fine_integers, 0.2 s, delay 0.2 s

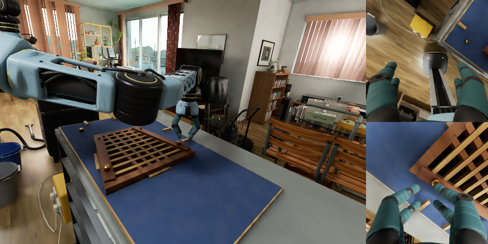R 456 -537 85, 0 0 -100, -24 97 0, 25, tips 19 -21 131, 19 21 131, -19 20 131, -19 -21 131. L 385 143 263, 0 0 -100, 0 -100 0, 112, tips 19 66 131, 19 -66 131, -19 -66 131, -19 66 131. Base. Camera -172 -666 372, 91 21 -35, 25 -97 8
45582,-53722,8511,-3847,31159,-5,2499,1864,-2060,13088,1857,2059,13093,-1857,2026,13121,-1857,-2094,13070,38500,14294,26316,-31396,-1,23,11170,1855,6611,13104,1857,-6606,13105,-1857,-6606,13105,-1857,6615,13101,0,0,0

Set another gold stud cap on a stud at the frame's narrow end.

48216,-49230,8418,-6230,30792,39,2504,1864,-2066,13085,1857,2054,13086,-1857,2020,13115,-1857,-2104,13065,38494,14293,26295,-31407,0,6,11170,1855,6611,13104,1857,-6605,13105,-1857,-6606,13105,-1857,6615,13101,-3,-5,4
